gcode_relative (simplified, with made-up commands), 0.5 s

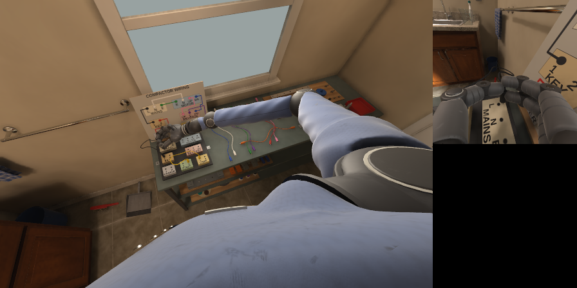R 716 133 951, 23 88 -41, 97 -25 0, 0, tips 0 -13 159, 15 2 158, -15 11 160. Base. Head -19 58. Camera 122 -29 1733, 49 -17 -85, -33 -94 0

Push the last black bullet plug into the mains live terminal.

G91 G1 X-1.7 Y2.7 Z-1.3
